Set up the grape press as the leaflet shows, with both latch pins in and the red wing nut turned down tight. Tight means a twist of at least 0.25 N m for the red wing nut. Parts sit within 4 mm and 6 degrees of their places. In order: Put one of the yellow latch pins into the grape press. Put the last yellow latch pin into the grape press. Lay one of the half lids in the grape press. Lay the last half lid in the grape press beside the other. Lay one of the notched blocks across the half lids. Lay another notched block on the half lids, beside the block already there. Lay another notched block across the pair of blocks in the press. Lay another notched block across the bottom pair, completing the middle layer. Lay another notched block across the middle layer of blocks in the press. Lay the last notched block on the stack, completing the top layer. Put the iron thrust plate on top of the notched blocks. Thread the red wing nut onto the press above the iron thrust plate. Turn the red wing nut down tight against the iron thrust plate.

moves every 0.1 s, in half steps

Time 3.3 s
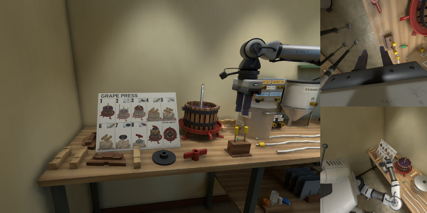C514 R583537388499600500505500600037e666487353

R586550587501550498500
R581550583501550498500
R575544576503546499500
R559534560502536501500
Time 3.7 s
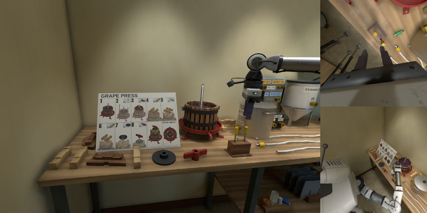C514 R600547404500600500538500592037e671492349

R540524542502524501500
R519512522501512498500
R505502509501504498500
hold
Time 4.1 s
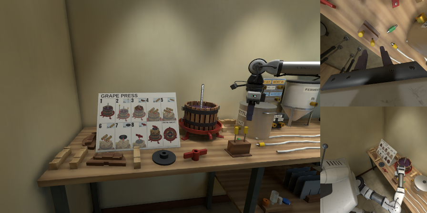C514 R606550410500600500549500587037e671493348

R498500499
hold
hold
hold
R498516499498500499500
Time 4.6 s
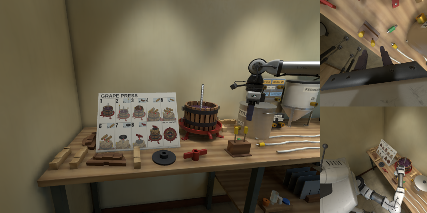C514 R606550410500600500549500587037e671493348

R496534500496500500500
R494550499496500500500
R496554498496500498500
R497550497
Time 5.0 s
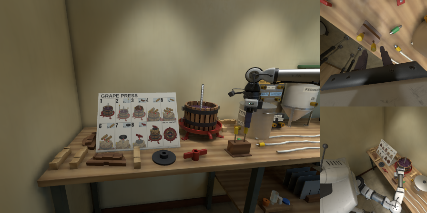C514 R605560410501600497549502587037e670497350

R498538499
R500522500
hold
hold
